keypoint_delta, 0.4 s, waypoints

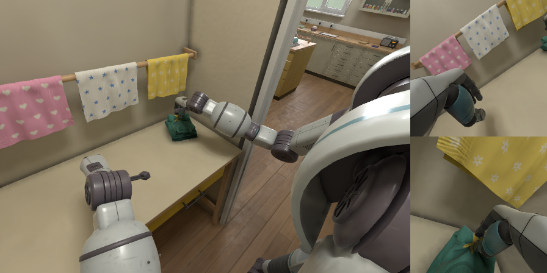R -75 634 984, -14 95 26, -41 -30 86, 0, tips 21 46 154, 30 67 156, 6 62 155. L -285 570 437, -24 94 25, 65 34 -68, 23, tips 21 -37 153, 29 -80 155, 6 -80 154. Base. Camera 1526, 7 61 79, 99 -12 0

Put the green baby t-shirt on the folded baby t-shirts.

R490522523504503490504505490t505539481i498472487m501487493 L500499501503502496497499502t500500500m500500500 B500500500
